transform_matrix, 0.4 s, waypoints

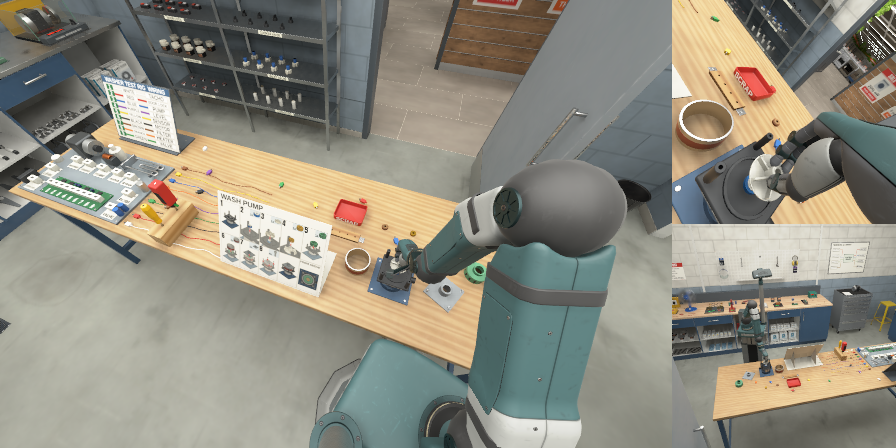R 413 247 160, 0 0 -100, 84 54 -1, 8, tips 14 34 124, 23 57 125, 6 59 125. Base. Head 35 56. Camera -2 214 915, 46 32 -83, 57 -82 0
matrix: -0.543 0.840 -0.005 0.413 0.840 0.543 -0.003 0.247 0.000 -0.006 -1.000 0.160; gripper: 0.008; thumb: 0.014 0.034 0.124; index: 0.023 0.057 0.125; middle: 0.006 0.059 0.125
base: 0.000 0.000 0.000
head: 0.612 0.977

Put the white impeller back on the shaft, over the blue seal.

matrix: -0.525 0.850 -0.054 0.414 0.851 0.525 -0.015 0.246 0.016 -0.054 -0.998 0.150; gripper: 0.000; thumb: 0.015 0.049 0.120; index: 0.022 0.049 0.122; middle: 0.006 0.053 0.122
base: 0.000 0.000 0.001
head: 0.611 0.976
